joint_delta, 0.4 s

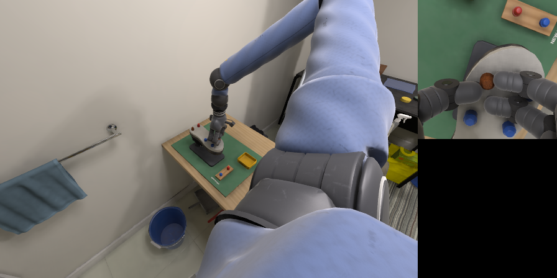R joints -31 114 -4 116 -48 3 24, 518 -634 163, 0 -1 -100, -15 99 0, 6, tips 0 -17 159, 15 16 160, -15 7 158. Torso joints 828. Base. Head -50 44. Camera 107 -73 847, 46 -55 -70, -76 -65 0

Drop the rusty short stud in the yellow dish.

R491550460511568510053494t500508496i500492497m500497499 B500500500
